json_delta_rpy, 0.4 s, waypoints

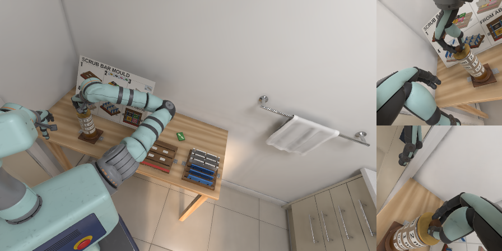R 448 -238 205, 0 1 -100, 94 35 0, 12, tips 13 27 104, 18 51 105, 3 52 105. L 390 -101 235, 0 0 -100, -91 40 0, 70, tips 12 2 104, 18 -81 105, 3 -81 105. Base. Camera -186 -141 893, 36 -53 -77, -62 -75 23

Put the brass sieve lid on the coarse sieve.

{"right": {"position": {"x": 0.2, "y": 0.0, "z": -7.6}, "grip": 0.00, "thumb": {"thumb_x": 0.9, "thumb_y": 10.5, "thumb_z": -3.2}, "index": {"index_x": -0.6, "index_y": -6.9, "index_z": -2.2}, "middle": {"middle_x": 0.8, "middle_y": -5.7, "middle_z": -2.5}}, "left": {"position": {"x": 0.0, "y": 0.0, "z": 0.1}, "thumb": {"thumb_x": 0.3, "thumb_y": -0.6, "thumb_z": 0.0}, "index": {"index_x": 0.0, "index_y": 0.4, "index_z": 0.0}, "middle": {"middle_x": -0.3, "middle_y": 0.6, "middle_z": 0.0}}}
